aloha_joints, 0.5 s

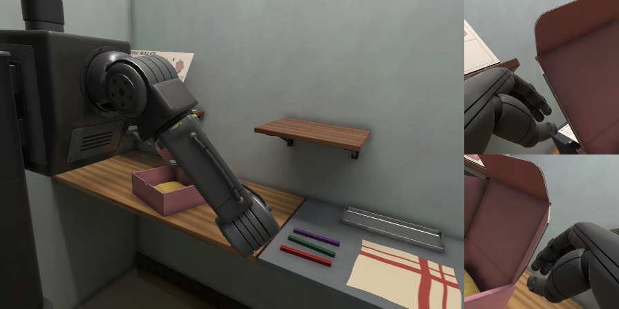R joints 8 42 -43 124 -19 -37 73, 481 -87 185, 52 39 -76, 80 10 60, 8, tips 13 30 103, 17 49 104, 3 53 105, -10 53 102, -23 55 92. L joints 61 53 -88 67 16 38 69, 620 233 194, 35 -64 -69, -59 42 -69, 10, tips 13 -28 104, 17 -51 105, 4 -51 105, -10 -51 102, -23 -52 92. Torso joints 822. Base. Camera -332 -563 528, 87 39 -29, 42 -90 7
[1.056, 0.917, -1.536, 1.164, 0.271, 0.660, 1.200, 0.12, 0.013, -0.028, 0.104, 0.017, -0.051, 0.105, 0.004, -0.051, 0.105, -0.010, -0.051, 0.102, -0.023, -0.052, 0.092, 0.140, 0.729, -0.748, 2.157, -0.338, -0.641, 1.267, 0.10, 0.013, 0.030, 0.103, 0.017, 0.049, 0.104, 0.003, 0.053, 0.105, -0.010, 0.053, 0.102, -0.023, 0.055, 0.092, 0.822, 0.000, 0.000, 0.000]

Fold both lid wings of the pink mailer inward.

[1.064, 0.801, -1.462, 1.131, 0.311, 0.521, 1.152, 0.13, 0.013, -0.028, 0.105, 0.017, -0.051, 0.105, 0.004, -0.051, 0.105, -0.010, -0.051, 0.102, -0.023, -0.052, 0.092, 0.433, 0.662, -0.810, 1.978, -0.113, -0.626, 1.169, 0.17, 0.012, 0.026, 0.104, 0.017, 0.053, 0.105, 0.003, 0.053, 0.106, -0.010, 0.054, 0.102, -0.023, 0.055, 0.092, 0.822, 0.000, 0.000, 0.000]
